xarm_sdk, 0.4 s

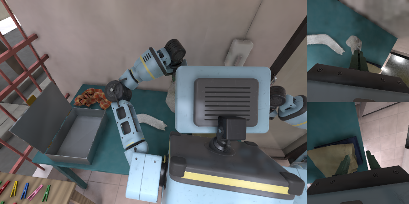R 428 -264 903, 0 1 -100, 2 -100 -1, 49. L 550 168 1048, 27 -11 -96, 22 -96 17, 3. Base. Camera -107 202 1569, 67 8 -74, 14 -99 2
right.set_servo_cartesian([428.4, -263.5, 903.2, -179.7, -0.2, 0.9])
right.set_gripper_position(380)
left.set_servo_cartesian([550.3, 168.3, 1048.0, 170.0, -13.7, 15.0])
left.set_gripper_position(27)
base.move(0.0, 0.0, 0.0)

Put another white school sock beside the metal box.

right.set_servo_cartesian([428.5, -263.6, 903.0, -179.7, -0.2, 0.9])
left.set_servo_cartesian([512.2, 204.2, 1048.1, 169.9, -13.5, 18.7])
left.set_gripper_position(5)
base.move(-0.2, 0.2, 0.0)
